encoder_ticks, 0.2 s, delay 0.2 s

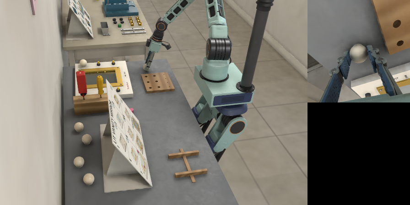R joints 101 46 46 118 -51 24 -11, 294 -395 35, 27 -6 -96, 19 98 -1, 42. Torso joints 375. Base. Camera 681 1396 1109, -19 -78 -59, -98 21 3
3198,2576,2571,3393,1472,2319,1927,42,375,0,0,2048

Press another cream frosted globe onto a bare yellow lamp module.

3220,2566,2619,3383,1489,2361,1922,32,375,0,0,2048
